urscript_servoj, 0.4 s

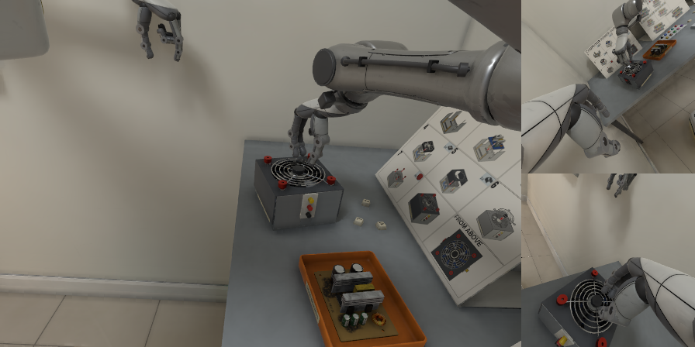R joints 40 58 -64 118 62 -41 -4, 538 -150 137, 2 4 -100, 36 93 4, 24, tips 15 31 134, 26 71 136, 7 71 135, -11 44 71. L joints 25 74 -34 135 71 -56 5, 497 255 272, 0 0 -100, -56 83 0, 31, tips 13 -18 134, 16 -84 136, 7 -47 80, -11 -43 71. Torso joints 849. Base. Camera -1 -447 438, 69 52 -50, 63 -77 7
servoj([0.6916, 1.0072, -1.1248, 2.0513, 1.0882, -0.7219, -0.0770]) # right
rq_move(195) # right
set_thumb([0.015, 0.031, 0.134]) # right
set_index([0.026, 0.071, 0.136]) # right
set_middle([0.007, 0.071, 0.135]) # right
set_ring([-0.011, 0.044, 0.071]) # right
servoj([0.4372, 1.2870, -0.5929, 2.3644, 1.2374, -0.9770, 0.0868]) # left
rq_move(178) # left
set_thumb([0.013, -0.018, 0.134]) # left
set_index([0.016, -0.084, 0.136]) # left
set_middle([0.007, -0.047, 0.080]) # left
set_ring([-0.011, -0.043, 0.071]) # left
set_torso([0.849])
set_base([0.000, 0.000, 0.0000])

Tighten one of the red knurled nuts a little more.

servoj([0.8327, 1.0415, -1.1872, 1.9460, 1.5645, -0.7480, -0.6404]) # right
rq_move(194) # right
set_index([0.026, 0.072, 0.136]) # right
set_middle([0.007, 0.072, 0.136]) # right
servoj([0.4373, 1.2881, -0.5920, 2.3655, 1.2387, -0.9771, 0.0874]) # left
set_ring([-0.011, -0.044, 0.072]) # left
